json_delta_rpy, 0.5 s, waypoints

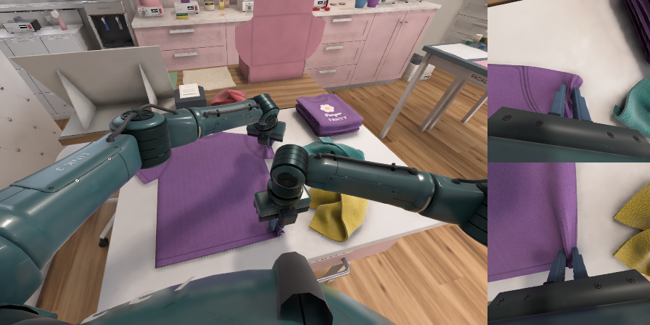R 375 -12 814, 1 1 -100, 43 -90 0, 14. L 679 47 817, 47 -6 -88, -12 -99 1, 14. Base. Head 11 46. Camera 107 16 1294, 68 14 -72, 20 -98 0

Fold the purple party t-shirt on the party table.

{"right": {"position": {"x": -1.9, "y": 3.9, "z": -4.0}, "rotation": {"roll": -0.3, "pitch": 0.4, "yaw": -0.2}, "grip": 0.06}, "left": {"position": {"x": 0.7, "y": 6.8, "z": -3.9}, "rotation": {"roll": 0.0, "pitch": 0.1, "yaw": 0.4}, "grip": 0.06}, "base": {"forward": -0.1, "left": 0.1, "turn_left": 0.0}}
